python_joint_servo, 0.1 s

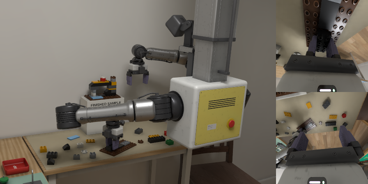R joints 109 8 -90 78 -72 96 -109, 528 37 311, 0 0 -100, 0 -100 0, 94. L joints 75 64 -95 132 73 -81 2, 366 270 31, 0 0 -100, -92 -38 0, 30. Torso joints 421. Base. Camera -1098 1057 734, 82 -52 -24, -52 -85 5
right.servo_j([1.900, 0.147, -1.571, 1.369, -1.260, 1.681, -1.903])
right.gripper.move(0.094)
left.servo_j([1.305, 1.121, -1.650, 2.295, 1.270, -1.409, 0.026])
left.gripper.move(0.030)
torso.move(0.421)
base.move(0.000, 0.000, 0.000)

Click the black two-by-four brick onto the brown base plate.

left.servo_j([1.305, 1.117, -1.650, 2.293, 1.271, -1.410, 0.028])
left.gripper.move(0.000)
